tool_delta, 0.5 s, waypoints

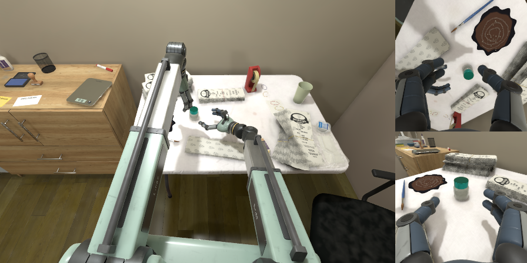R 53 732 690, -70 27 67, 68 -5 73, 83, tips 0 -50 146, 12 50 147, -12 50 147. L -75 606 661, 0 100 0, -66 0 75, 63, tips 0 41 146, 12 -40 147, -12 -40 147. Camera 809, 0 77 63, 100 0 0

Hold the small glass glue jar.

R495498505497501506501t500500500i500500500m500500500 L467501521500500573501t500500500i500500500m500500500
